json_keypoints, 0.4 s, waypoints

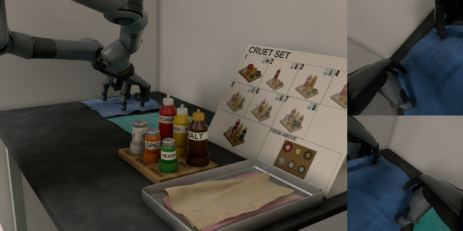R 675 11 24, 2 14 -99, 97 -25 -2, 47, tips 16 3 124, 27 89 125, 6 44 75, -13 41 67. L 751 177 18, 4 15 -99, -92 39 2, 50, tips 16 -3 124, 28 -94 125, 6 -44 75, -13 -40 66. Base. Camera -365 -905 390, 78 56 -28, 58 -81 1
{"right": {"points": [672.3, -5.8, 143.1, 642.2, 19.4, 24.9, 706.8, 2.4, 23.7], "thumb": [16.3, 3.2, 123.6], "index": [27.4, 89.1, 125.2], "middle": [5.6, 43.9, 74.6], "ring": [-13.1, 40.7, 66.5]}, "left": {"points": [745.7, 159.3, 136.6, 718.9, 190.2, 18.5, 783.2, 163.4, 17.4], "thumb": [16.5, -3.1, 123.7], "index": [27.9, -94.5, 124.7], "middle": [5.6, -44.1, 74.7], "ring": [-13.1, -40.5, 66.4]}, "base": [0.0, 0.0, 0.000]}

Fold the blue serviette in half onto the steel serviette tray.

{"right": {"points": [676.5, -6.9, 138.1, 643.8, 18.8, 20.0, 713.4, 0.6, 18.6], "thumb": [16.3, -0.2, 123.6], "index": [27.3, 93.4, 125.2], "middle": [5.6, 43.9, 74.7], "ring": [-13.2, 40.7, 66.7]}, "left": {"points": [750.7, 156.0, 134.3, 720.0, 188.5, 16.6, 790.4, 159.2, 14.9], "thumb": [16.5, 0.3, 123.7], "index": [28.2, -100.1, 124.0], "middle": [5.6, -44.1, 74.8], "ring": [-13.2, -40.5, 66.5]}}
